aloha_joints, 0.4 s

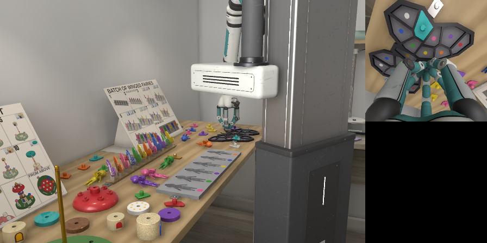R joints 30 52 103 1 24 -46, 503 -249 52, 0 1 -100, 96 26 0, 7, tips 0 -11 145, 13 -4 146, 6 11 145, -6 9 144, -9 -3 144. Torso joints 765. Base. Camera -652 801 407, 81 -55 -21, -57 -82 -2
[0.516, 0.915, 1.800, 0.017, 0.427, -0.798, 0.04, 0.000, -0.011, 0.145, 0.013, -0.004, 0.146, 0.006, 0.011, 0.145, -0.006, 0.009, 0.144, -0.009, -0.003, 0.144, 0.765, 0.000, 0.000, 0.000]

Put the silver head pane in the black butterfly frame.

[0.535, 0.987, 1.708, -0.003, 0.447, -0.870, 0.00, 0.000, 0.002, 0.137, -0.008, 0.002, 0.131, -0.003, -0.009, 0.131, 0.003, -0.005, 0.133, 0.009, 0.003, 0.130, 0.765, 0.000, 0.000, 0.000]
